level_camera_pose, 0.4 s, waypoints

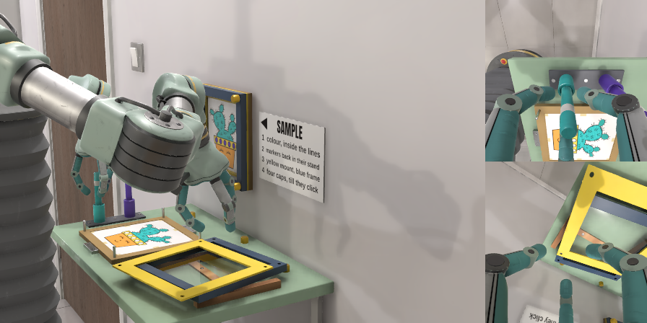R -46 389 1219, 27 95 15, -50 0 87, 58, tips 0 -37 146, 32 19 147, -32 19 147. L -362 457 1682, 0 100 0, 50 0 87, 33, tips 0 25 146, 22 -12 146, -21 -12 146. Base. Camera 545, 0 23 97, 100 1 0
R489597555527595515450500587058t500500500i500500500m500500500 L410614670500600500550500587033t500500500i500500500m500500500 B500500500

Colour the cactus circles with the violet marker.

Rt500499500 L415596674500600500550500587033m501500500
